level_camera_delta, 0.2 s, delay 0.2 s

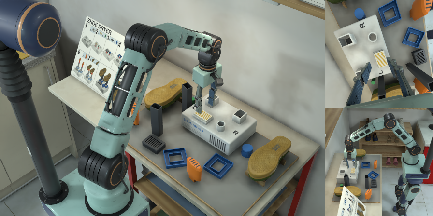R 139 1031 1158, 0 100 0, -76 0 -65, 57. Base. Camera 1187, -2 67 74, 100 3 0

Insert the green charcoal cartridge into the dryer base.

R512482552499542501495 B500500500
